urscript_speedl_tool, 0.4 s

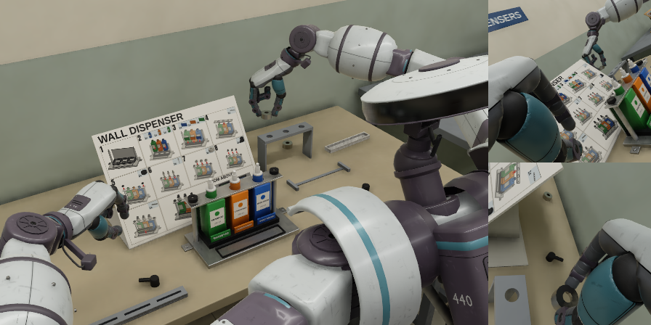R 55 700 1458, 1 100 0, -100 1 8, 15, tips 21 33 153, 23 81 155, 9 55 79. L -272 657 854, 19 81 55, -27 59 -77, 4, tips 21 -41 153, 24 -76 155, 8 -54 93. Base. Camera 1671, -1 52 85, 100 2 0

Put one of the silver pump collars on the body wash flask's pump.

speedl(in_tool([0.163, -0.103, -0.160, 0.00, -0.02, -0.35]), a=5) # right
rq_move(254) # right
set_thumb([0.000, 0.000, 0.000]) # right
set_index([0.000, 0.000, 0.000]) # right
set_middle([0.000, 0.000, 0.000]) # right
speedl(in_tool([0.000, 0.000, 0.000, 0.00, 0.00, 0.00]), a=5) # left
rq_move(246) # left
set_thumb([0.000, 0.000, 0.000]) # left
set_index([0.000, 0.000, 0.000]) # left
set_middle([0.000, 0.000, 0.000]) # left
set_base([0.000, 0.000, 0.000])
